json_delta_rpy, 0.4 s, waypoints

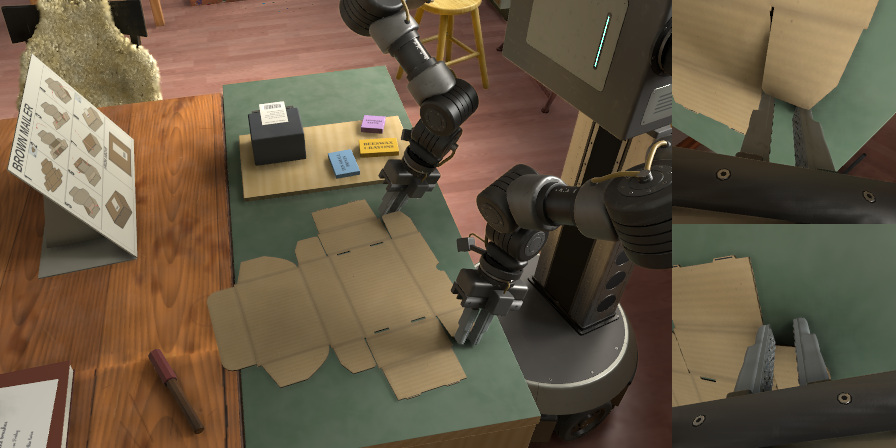R 438 -67 780, 36 -19 -91, -93 -1 -37, 18. L 476 281 780, 40 12 -91, -91 20 -37, 18. Base. Camera 927 797 1670, -28 -67 -69, -90 42 -4

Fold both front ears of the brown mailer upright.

{"right": {"position": {"x": 0.4, "y": 7.8, "z": 10.0}, "rotation": {"roll": 9.1, "pitch": 0.1, "yaw": -3.1}}, "left": {"position": {"x": -0.9, "y": -12.4, "z": 7.3}, "rotation": {"roll": -9.4, "pitch": 2.7, "yaw": 2.8}, "grip": 0.17}}
